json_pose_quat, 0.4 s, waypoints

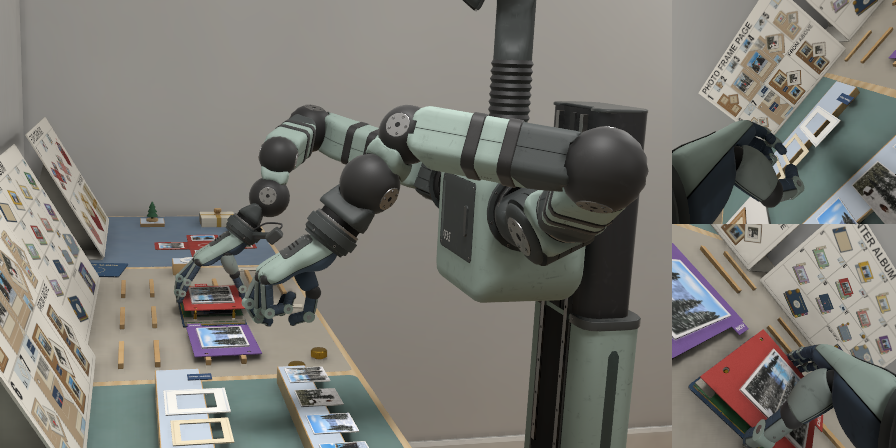R 505 -168 30, 2 3 -100, 100 0 2, 81, tips 13 -14 101, 18 94 102, 4 93 104, -10 94 100. L 469 331 134, 1 -1 -100, -100 0 -1, 9, tips 15 -24 91, 15 -55 92, 5 -37 62, -8 -34 55. Base. Camera 648 1364 469, -22 -96 -19, -97 22 3
{"right": {"position": [0.505, -0.168, 0.030], "rotation": [0.004, -0.706, -0.708, -0.015], "gripper": 0.081, "thumb": [0.013, -0.014, 0.101], "index": [0.018, 0.094, 0.102], "middle": [0.004, 0.093, 0.104], "ring": [-0.010, 0.094, 0.100]}, "left": {"position": [0.469, 0.331, 0.134], "rotation": [0.000, -0.706, 0.708, -0.005], "gripper": 0.009, "thumb": [0.015, -0.024, 0.091], "index": [0.015, -0.055, 0.092], "middle": [0.005, -0.037, 0.062], "ring": [-0.008, -0.034, 0.055]}, "base": [0.000, 0.000, 0.000]}

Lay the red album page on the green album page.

{"right": {"position": [0.504, -0.170, 0.043], "thumb": [0.011, 0.002, 0.105], "index": [0.019, 0.085, 0.105], "middle": [0.003, 0.086, 0.105], "ring": [-0.010, 0.091, 0.101]}, "left": {"position": [0.469, 0.330, 0.134], "rotation": [0.000, -0.704, 0.710, -0.006], "thumb": [0.015, -0.024, 0.090]}, "base": [0.000, -0.001, 0.000]}
